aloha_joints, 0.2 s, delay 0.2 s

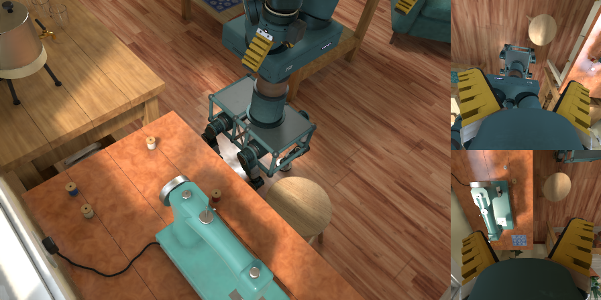R joints 34 3 6 78 -21 89 -35, 391 -511 561, -3 -4 -100, -11 99 -4, 87. L joints -41 25 -2 82 -15 86 42, 462 -47 548, 0 0 -100, 0 -100 0, 87. Torso joints 179. Camera 785 -1007 1063, -42 42 -80, 65 76 5
[-0.713, 0.443, -0.033, 1.427, -0.256, 1.500, 0.729, 1.00, 0.588, 0.048, 0.101, 1.369, -0.362, 1.560, -0.616, 1.00, 0.179]

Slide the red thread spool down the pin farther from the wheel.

[-0.713, 0.443, -0.033, 1.427, -0.256, 1.500, 0.729, 1.00, 0.608, 0.050, 0.073, 1.597, -0.471, 1.326, -0.796, 1.00, 0.179]
